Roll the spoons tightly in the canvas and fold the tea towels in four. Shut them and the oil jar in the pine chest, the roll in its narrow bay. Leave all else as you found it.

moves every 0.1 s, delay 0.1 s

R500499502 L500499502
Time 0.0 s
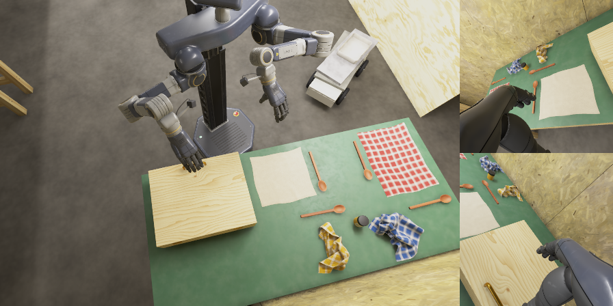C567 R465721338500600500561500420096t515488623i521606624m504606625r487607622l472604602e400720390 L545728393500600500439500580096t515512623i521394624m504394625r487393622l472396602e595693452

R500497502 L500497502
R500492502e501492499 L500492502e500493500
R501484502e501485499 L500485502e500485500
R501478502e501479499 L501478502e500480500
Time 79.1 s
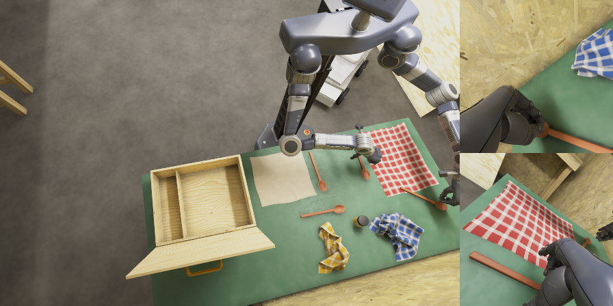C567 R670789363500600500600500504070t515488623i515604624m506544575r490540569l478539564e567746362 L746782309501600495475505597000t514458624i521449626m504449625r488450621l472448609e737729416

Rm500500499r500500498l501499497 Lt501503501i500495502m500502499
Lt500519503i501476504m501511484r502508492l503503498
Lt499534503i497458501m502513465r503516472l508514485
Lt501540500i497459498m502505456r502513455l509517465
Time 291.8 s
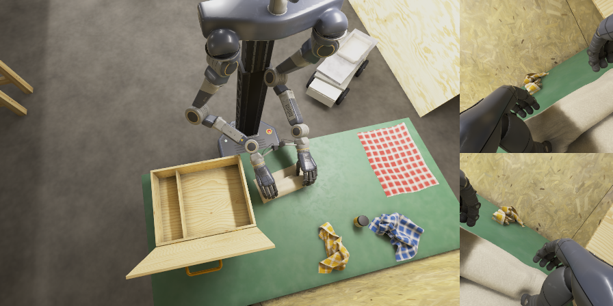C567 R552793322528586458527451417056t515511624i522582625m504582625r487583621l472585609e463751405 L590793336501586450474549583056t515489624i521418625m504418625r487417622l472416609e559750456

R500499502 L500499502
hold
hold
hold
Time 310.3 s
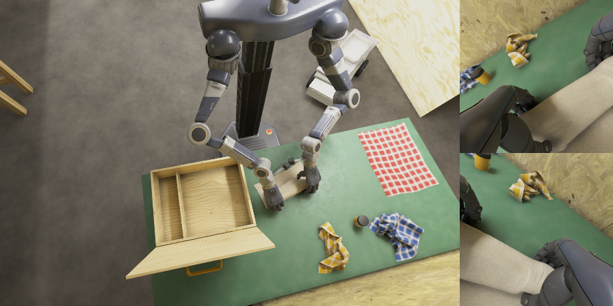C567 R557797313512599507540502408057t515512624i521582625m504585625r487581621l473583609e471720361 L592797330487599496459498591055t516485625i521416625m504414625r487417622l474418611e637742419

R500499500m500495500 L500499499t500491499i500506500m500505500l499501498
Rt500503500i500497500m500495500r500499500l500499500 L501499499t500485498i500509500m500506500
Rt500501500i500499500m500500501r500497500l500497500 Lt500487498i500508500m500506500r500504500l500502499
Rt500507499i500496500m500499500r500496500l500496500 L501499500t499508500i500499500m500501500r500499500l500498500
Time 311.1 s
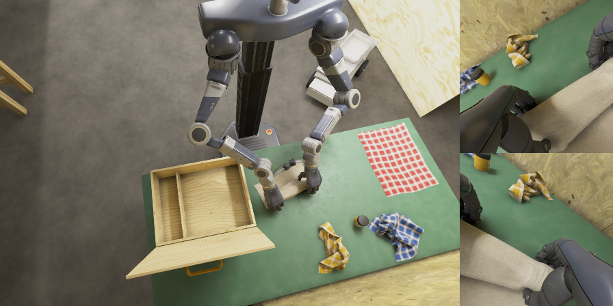C567 R558797312512599507540502409038t516522624i521573625m504579625r487577622l473577609e471720361 L592797329487599496459498591054t515489624i521420626m504420625r487420622l473418609e637741418

Rt500504500i500498500r500493500l500496500
Rt500502500i500499500
Ri500499500m500498500r500495500l500497500
Rl500497500
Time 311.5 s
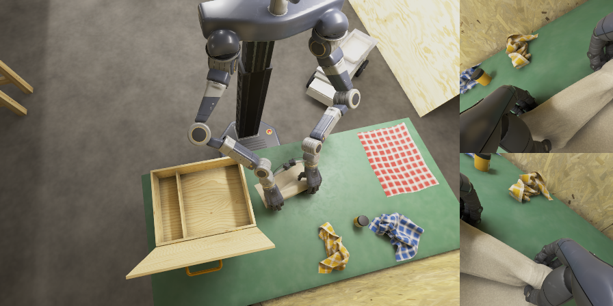C567 R558797312512599507540502409034t516524624i521571625m504575625r487572622l473573609e471720361 L592797329487599496459498591052t515487624i521420626m504420625r487420622l472418609e637741418

Rt499501500
Rt499501500
Rt499500500l500499500
Rr500497499
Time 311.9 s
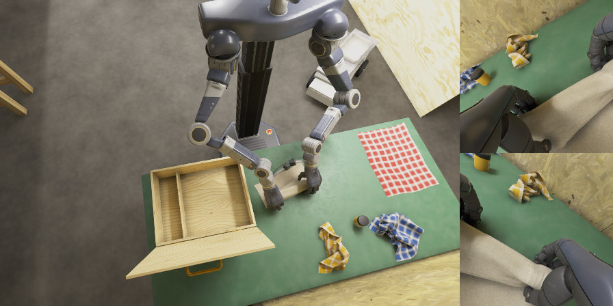C567 R558797312512599507540502409035t515522624i521570625m504574625r487570622l473571609e471720361 L592797329487599496459498591052t515487624i521420626m504420625r487420622l472418609e637741418

Ri500501500 Lt500498500i500501500r500505500l500506500
L501499500t500492500i500504500m500502500
L501499498t501487498i500507499m500503499
L501499498t501485498i500508499m500505500r500503500l500502500
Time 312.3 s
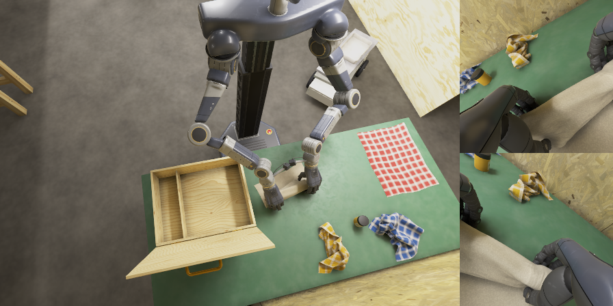C567 R558797312512599507540502409036t515521624i521571625m504574625r487569622l472570609e471720361 L592797329487599496459498591049t515484624i521421626m504420625r487424622l472422609e637741418

Rt500501500 L501500498t501488498i500508499m500505500r500504500l500503500
L502500498t500491498i500507499m500505500r500505500l500504500
Lt500491498i500508499m500505499r500505500l500505500
L501500499t500490498
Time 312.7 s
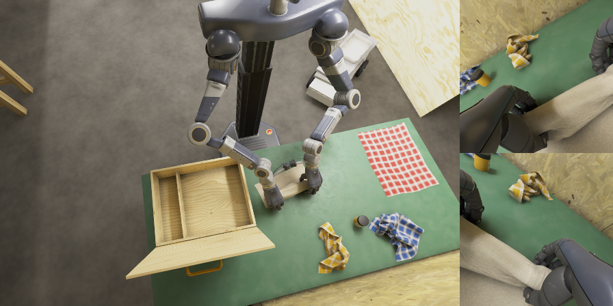C567 R558797312512599507540502409036t515521624i521571625m504574625r487569621l473570609e471720361 L593797328487599496459498591033t516474623i521426625m504427625r487429622l472427609e637741417

L501500498i499508499m500503500r500503500l500503500
L502500498i499508499
Lt501489498m500502500
L501500500i500509499m500503500r500502500l500502500
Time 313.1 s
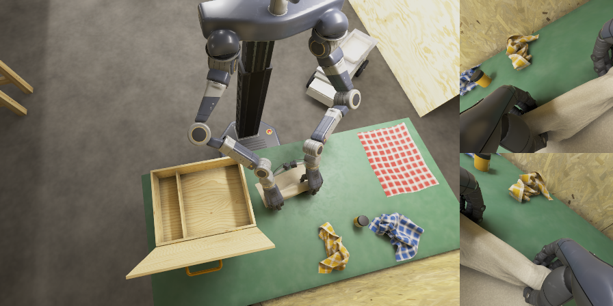C567 R558797312512599507540502409036t516522624i521571625m504574625r487568621l473570609e471720361 L593797327487599496459498591031t515474623i521428625m504429625r487432622l472430609e637741417

hold
Lt501488497
Li499509498m500503499r500502499l500501500
Ll500501500
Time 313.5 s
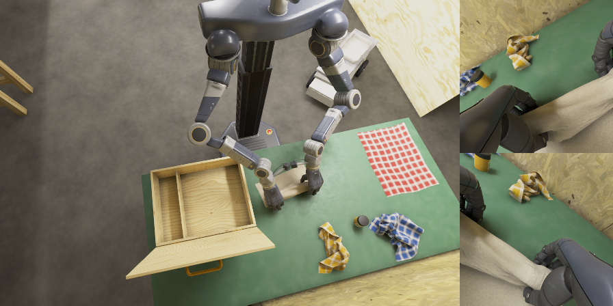C567 R558797312512599507540502409036t516522624i521571625m504574625r487568621l473570609e471720361 L594797327487599496459498591030t515474624i521428626m504430625r487433622l472432609e637741417

hold
Lr500501500
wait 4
R500499500t500505500i500498500m500499500
Rt500510499i500495500m500497500
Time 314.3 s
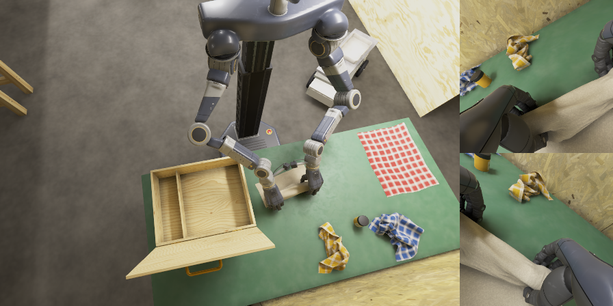C567 R558797312512599507540502409036t516522624i521571625m504574625r487568621l473570609e471720361 L594797327487599496459498591030t515474624i521428625m504431625r487434622l472432609e637741417

R501500499t500514497i500493499m500496499
R501500499t500514497i500493499m500496500r501497500l500498500
R501500499t500514497i500494499m500496500r501498499l500497500
hold
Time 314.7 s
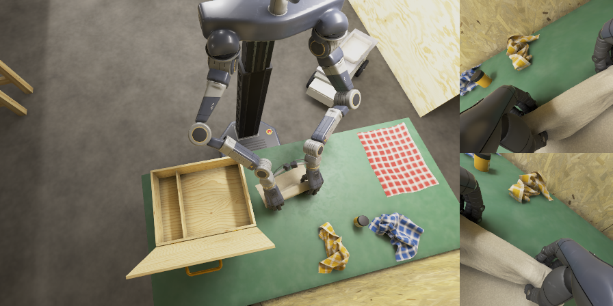C567 R558797312512599507541502409026t516527624i521566625m504571625r487570622l472569609e472720361 L594797327487599496459498591028t515473623i521429625m504431625r487435622l472432609e637741417

Rt501512497i500494499m500496499r500497499l500497500 Lt501489498
R500499500r500499500
Rt500509498i500496499l501497500
Rt500506499i500497499m500499500 Lt501490498r500501500l500501500
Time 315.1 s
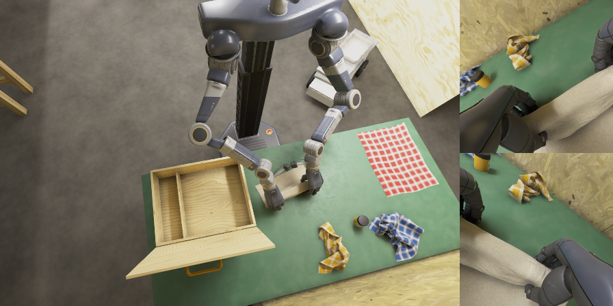C567 R558797311512599507541502409024t516527624i521566625m504568625r487570622l472568609e472720361 L594797327487599496459498591028t515473624i521429625m504431625r487435622l472433609e637740417

Rt500504500i499498500 Lt501492498i500508499
Rt500502500i499499500m500501500l500499500 Lt501494499i500506499m500501500
Lt501496499
Ri500499500m500499500 Lt501497499i500505499
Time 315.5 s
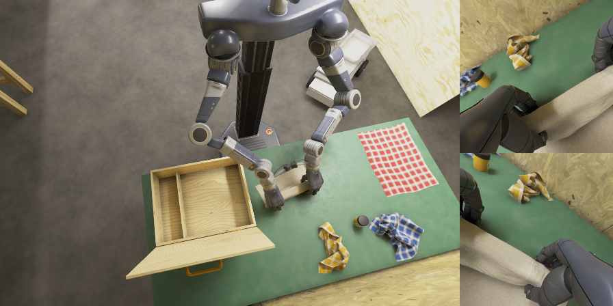C567 R558797311512599507541502409026t516526624i521566625m504569625r487570622l472567609e472720361 L594797327487599496459498591028t515473624i521429625m504431625r487435622l472433609e637740417

Rt500502500m500499500 Lt501498500i500504500
Rl501499500
Lt500497500i500504500
R500500501 Lr500501500l500501500
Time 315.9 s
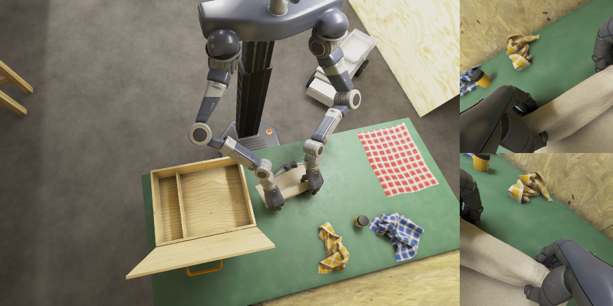C567 R558797311512599507540502409026t516526625i521566626m504569625r487570622l472566610e472720361 L594797327487599496459498591028t515474624i521430626m504432625r487435622l472433609e637741417

Lt500497499
Lt500498500
Lr500501500
Lt500499500i500502499
L500500500499501500500
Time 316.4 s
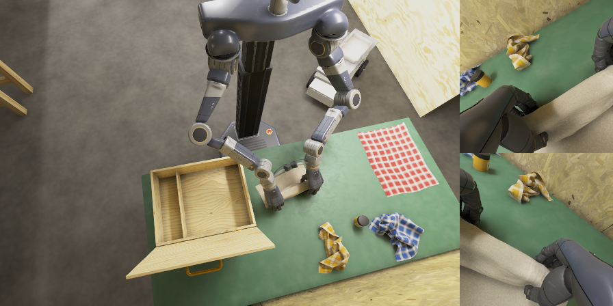C567 R558797311512599507540502409026t516526625i521566626m504569625r487570622l472566610e472720361 L594797327487599496459498591028t515475624i521431626m504432625r487436622l472434609e637740417

R500499501498500499500 L500500501497501499500
R499499501495500498500 L499500502495500498500t500499500i500501500
R499498502492500497500 L499499502492500497500m500499500
R499497503490500496500 L499498502490500496500
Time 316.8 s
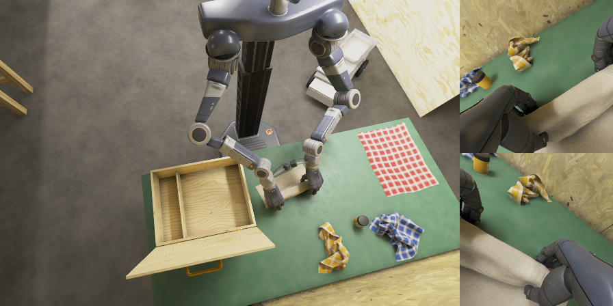C567 R558797311514599502540496409027t516526625i521566626m504568625r487570622l473566610e469723363 L594797327489599491460504591029t515475624i521431625m504432625r487437622l472434609e637742420

R499498503490500495500 L499498502489500495500
R499498502490500495500 L499498502489500495500e497507511
R500497502489500496500 L499498502489500496500
R499497502489500496500e496521522 L499498502490500496500
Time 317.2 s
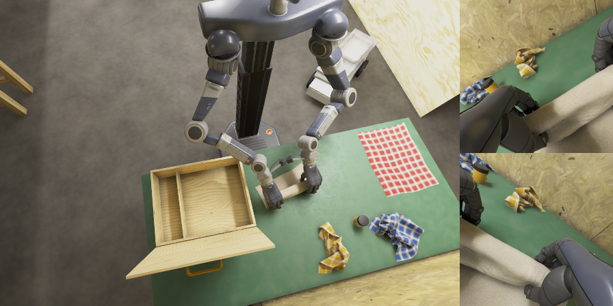C567 R558796311520597489540482410026t516526625i521566626m504568625r487569622l473566610e466730370 L594796327495597478460519590030t515475624i521431625m504431625r487437622l472434609e636745424

R499498503489500495500 L499498503490500496500
R499498503490500495500 L499498503489500495500
R499498503490500496500 L499499503489500495500
R499498503489500496500 L499499503490500496500
